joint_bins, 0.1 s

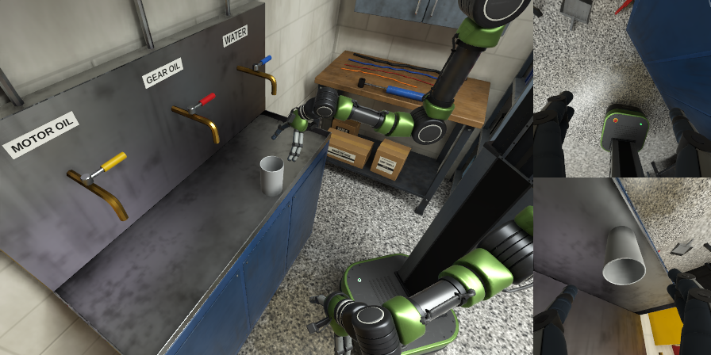R joints 20 -4 110 -21 -63 -110, 540 -380 204, 48 12 -87, -24 97 0, 125, tips 0 -72 145, 12 70 147, -12 70 147. L joints 11 17 71 45 -87 83, 589 229 99, 10 -7 -99, 13 -99 8, 126, tips 0 75 145, 12 -74 147, -12 -74 147. Torso joints 816. Camera 793 437 894, -16 -69 -71, -97 22 0

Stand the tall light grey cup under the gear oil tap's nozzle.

127 128 125 127 130 130 250 128 129 128 128 128 128 128 128 128 128 128 128 128 128 128 255 128 128 128 128 128 128 128 128 128 128
